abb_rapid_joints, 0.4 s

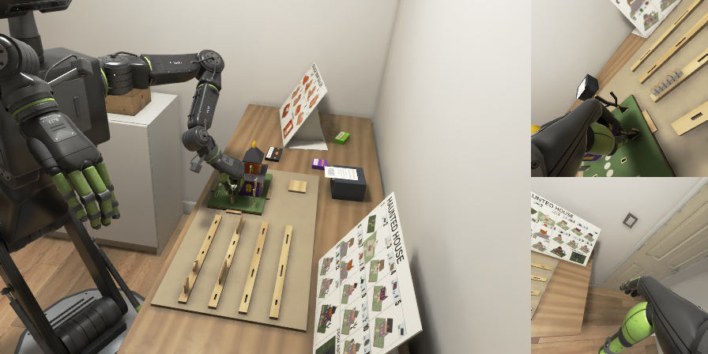R joints 102 46 -65 95 -107 97 -136, 534 -227 428, 0 0 -100, 100 0 0, 96, tips 15 -12 123, 21 106 124, 4 106 125, -13 107 122, -28 104 102. L joints 86 76 -124 130 22 -78 100, 359 382 61, -7 19 -98, -88 -48 -4, 0, tips 15 -40 125, 16 -56 126, 6 -44 69, -10 -41 61, -22 -41 55. Torso joints 454. Base. Camera 1039 -524 806, -45 73 -52, 83 56 7
T_ROB_R: MoveAbsJ [101.6,45.6,-65.4,94.8,-107.0,97.0,-135.6], vmax, fine, tool0;
T_ROB_R: g_MoveTo 96.0;
T_ROB_R: Set_thumb [14.9,-12.0,123.1];
T_ROB_R: Set_index [21.1,105.6,124.2];
T_ROB_R: Set_middle [3.9,106.3,125.3];
T_ROB_R: Set_ring [-12.5,106.7,121.6];
T_ROB_R: Set_little [-28.2,104.4,102.2];
T_ROB_L: MoveAbsJ [85.8,75.9,-123.7,130.2,22.5,-78.5,100.5], vmax, fine, tool0;
T_ROB_L: g_MoveTo 0.0;
T_ROB_L: Set_thumb [15.1,-40.1,124.7];
T_ROB_L: Set_index [16.4,-55.6,125.5];
T_ROB_L: Set_middle [6.1,-43.7,68.8];
T_ROB_L: Set_ring [-9.7,-40.6,61.1];
T_ROB_L: Set_little [-21.5,-40.5,55.1];
Set_torso [453.7];
Set_base [0.0,0.0,0.0];

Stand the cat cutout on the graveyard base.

T_ROB_L: MoveAbsJ [85.5,75.6,-123.8,130.1,22.2,-78.4,100.8], vmax, fine, tool0;
T_ROB_L: Set_thumb [15.7,-43.2,123.6];
T_ROB_L: Set_index [16.7,-52.4,124.3];
T_ROB_L: Set_middle [6.1,-43.5,69.0];
T_ROB_L: Set_ring [-9.8,-39.9,61.3];
T_ROB_L: Set_little [-21.3,-40.5,55.0];
Set_base [0.0,0.2,0.0];
